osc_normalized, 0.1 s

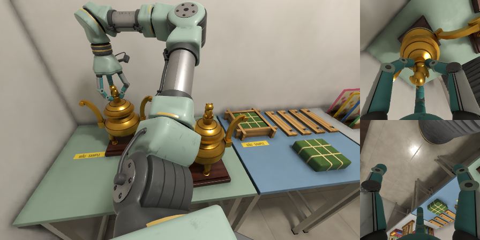R 451 -33 287, 0 0 -100, 0 100 0, 142, tips 0 -82 147, 71 41 147, -71 41 147. L -46 649 254, 0 0 -100, 96 -29 0, 26, tips 0 20 145, 18 -12 146, -19 -11 146. Base. Head 74 37. Camera 49 86 520, 22 77 -60, 96 -28 0

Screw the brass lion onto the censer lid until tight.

[0.000, 0.000, 0.000, 0.000, 0.000, 0.000, -1.00, 0.000, 0.000, 0.000, 0.000, 0.000, 0.000, 0.000, 0.000, 0.000, 0.000, 0.001, -0.009, -0.004, 0.004, -0.357, 0.84, 0.000, -0.006, -0.006, 0.000, 0.000, 0.000, 0.000, 0.000, 0.000, 0.000, 0.000, 0.000, 0.000, 0.000]
